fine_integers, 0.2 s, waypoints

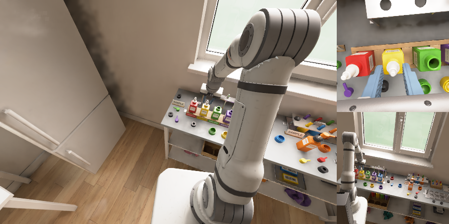R 575 -13 155, 16 -5 -99, -25 -97 0, 31. Base. Camera -1 159 750, 61 7 -79, 12 -99 0
57521,-1272,15497,30809,-3973,2616,3075,0,0,0

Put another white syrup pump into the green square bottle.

57721,-1748,18229,30806,-3972,2639,3075,-10,0,-1
